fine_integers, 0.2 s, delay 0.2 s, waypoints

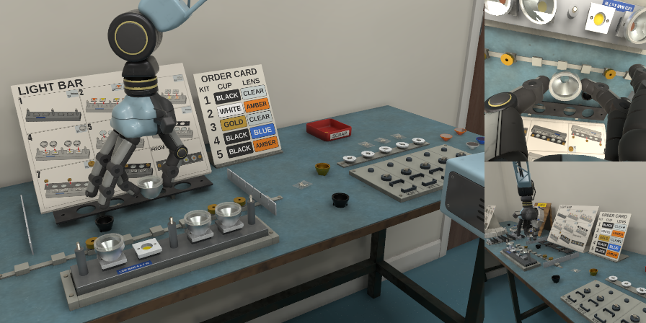R 560 579 921, -1 3 -100, -27 96 3, 45, tips 0 -36 176, 30 103 172, 0 33 178, -30 104 172. Base. Camera -289 663 1308, 88 -28 -39, -32 -95 -4
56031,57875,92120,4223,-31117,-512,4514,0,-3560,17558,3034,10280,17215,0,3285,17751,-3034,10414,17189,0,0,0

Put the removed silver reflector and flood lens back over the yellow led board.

47907,60170,93713,19794,-24227,-413,3070,0,-2447,17275,3034,9526,17560,0,1574,17259,-3034,9405,17589,13,7,-7
